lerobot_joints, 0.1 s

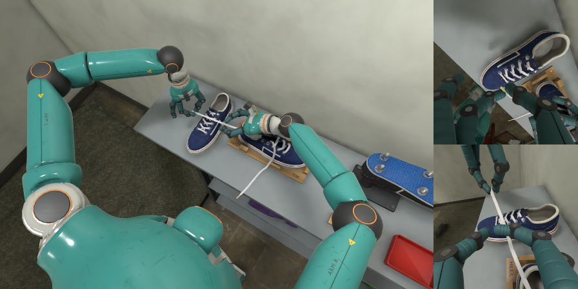R joints 80 28 -77 67 139 -41 24, 499 145 925, -10 87 -49, 99 3 -13, 31, tips 0 -34 145, 12 -8 133, -12 37 146. L joints 87 72 -81 100 -80 74 5, 471 266 944, 1 -10 -99, 78 -62 7, 30, tips 0 7 144, 12 -72 146, -12 -6 146. Torso joints 484. Base. Camera 144 -131 1693, 31 31 -90, 54 -84 -10
{"right_j1.pos": 79.6, "right_j2.pos": 27.6, "right_j3.pos": -77.3, "right_j4.pos": 67.5, "right_j5.pos": 139.1, "right_j6.pos": -40.9, "right_j7.pos": 24.4, "right_grip.pos": 25, "right_thumb_x.pos": 0.0, "right_thumb_y.pos": -33.7, "right_thumb_z.pos": 145.3, "right_index_x.pos": 11.5, "right_index_y.pos": -8.4, "right_index_z.pos": 133.0, "right_middle_x.pos": -11.5, "right_middle_y.pos": 37.4, "right_middle_z.pos": 146.5, "left_j1.pos": 86.7, "left_j2.pos": 72.4, "left_j3.pos": -81.3, "left_j4.pos": 99.7, "left_j5.pos": -80.1, "left_j6.pos": 74.3, "left_j7.pos": 5.4, "left_grip.pos": 23, "left_thumb_x.pos": 0.0, "left_thumb_y.pos": 7.3, "left_thumb_z.pos": 144.4, "left_index_x.pos": 11.5, "left_index_y.pos": -72.3, "left_index_z.pos": 146.2, "left_middle_x.pos": -11.5, "left_middle_y.pos": -6.5, "left_middle_z.pos": 145.7, "t1.pos": 484.1, "forward.pos": 0.0, "left.pos": 0.0, "turn_left.pos": 0.0}

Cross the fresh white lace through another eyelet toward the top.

{"right_j1.pos": 79.4, "right_j2.pos": 26.8, "right_j3.pos": -77.0, "right_j4.pos": 65.9, "right_j5.pos": 139.6, "right_j6.pos": -42.0, "right_j7.pos": 24.3, "right_grip.pos": 25, "right_thumb_x.pos": 0.0, "right_thumb_y.pos": -33.7, "right_thumb_z.pos": 145.3, "right_index_x.pos": 11.5, "right_index_y.pos": -8.1, "right_index_z.pos": 133.0, "right_middle_x.pos": -11.5, "right_middle_y.pos": 38.0, "right_middle_z.pos": 146.5, "left_j1.pos": 86.7, "left_j2.pos": 72.4, "left_j3.pos": -81.3, "left_j4.pos": 99.6, "left_j5.pos": -80.1, "left_j6.pos": 74.3, "left_j7.pos": 5.4, "left_grip.pos": 23, "left_thumb_x.pos": 0.0, "left_thumb_y.pos": 6.5, "left_thumb_z.pos": 144.4, "left_index_x.pos": 11.5, "left_index_y.pos": -72.5, "left_index_z.pos": 146.1, "left_middle_x.pos": -11.5, "left_middle_y.pos": -5.8, "left_middle_z.pos": 145.4, "t1.pos": 484.1, "forward.pos": 0.0, "left.pos": 0.0, "turn_left.pos": 0.0}
